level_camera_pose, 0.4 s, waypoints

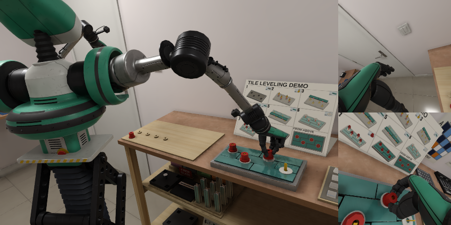R 328 495 804, 0 100 1, 88 -1 48, 18, tips 14 30 124, 24 65 125, 6 62 124, -10 41 58, -21 41 53. L -380 118 1343, 0 100 0, -18 0 -98, 96, tips 15 12 123, 21 -106 124, 4 -106 125, -13 -107 122, -28 -104 102. Base. Camera 1412, -4 33 94, 99 13 0
R582624451500600501588499548018t500500500i500500500m500500500r500500500l500500500 L405529586500600500482500402096t500500500i500500500m500500500r500500500l500500500 B500500500

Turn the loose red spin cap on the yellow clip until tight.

R582624451500600501596499529003t505515495i498488497m500495498r499501498l500501498
